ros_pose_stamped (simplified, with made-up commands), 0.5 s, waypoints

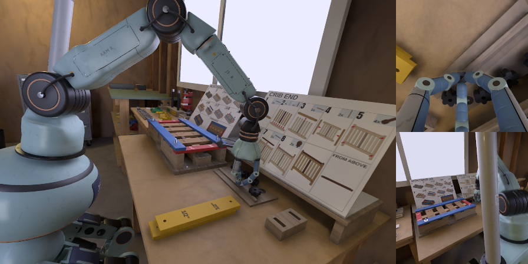R 482 -233 22, 0 0 -100, 97 23 0, 10, tips 0 -13 147, 12 6 147, -11 6 147. Base. Camera 81 -641 340, 45 85 -28, 89 -44 8
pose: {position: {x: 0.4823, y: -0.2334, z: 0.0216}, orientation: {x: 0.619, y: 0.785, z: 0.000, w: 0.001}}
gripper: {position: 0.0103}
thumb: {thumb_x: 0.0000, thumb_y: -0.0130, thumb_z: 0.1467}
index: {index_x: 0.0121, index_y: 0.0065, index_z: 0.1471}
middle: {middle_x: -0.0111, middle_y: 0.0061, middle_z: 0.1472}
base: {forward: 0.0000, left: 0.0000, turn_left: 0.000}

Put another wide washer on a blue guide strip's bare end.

pose: {position: {x: 0.4891, y: -0.1984, z: 0.0676}, orientation: {x: 0.619, y: 0.785, z: 0.000, w: 0.001}}
gripper: {position: 0.0000}
thumb: {thumb_x: 0.0000, thumb_y: -0.0077, thumb_z: 0.1442}
index: {index_x: 0.0041, index_y: 0.0017, index_z: 0.1429}
middle: {middle_x: -0.0029, middle_y: 0.0014, middle_z: 0.1430}
base: {forward: 0.0000, left: -0.0002, turn_left: 0.000}
